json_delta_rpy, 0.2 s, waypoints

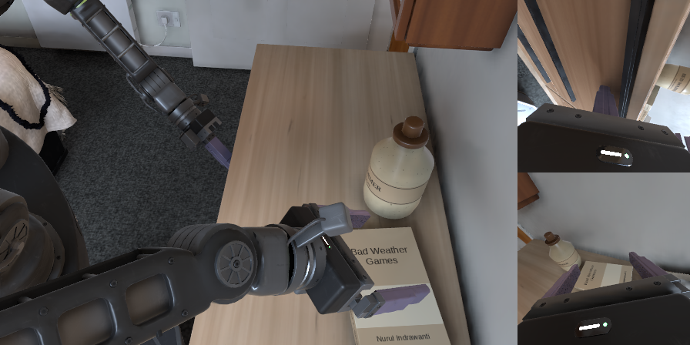R 458 -487 456, 83 -17 -53, -20 -98 0, 110. L 537 -22 165, 26 -78 -57, 19 -54 82, 0. Camera 150 -638 944, 40 54 -74, 80 -60 -1

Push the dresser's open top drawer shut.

{"right": {"position": {"x": 0.1, "y": 0.0, "z": -0.1}, "rotation": {"roll": 0.1, "pitch": 0.0, "yaw": 0.0}}, "left": {"position": {"x": 2.9, "y": -2.0, "z": -0.6}, "rotation": {"roll": 0.0, "pitch": -0.1, "yaw": 0.2}}}
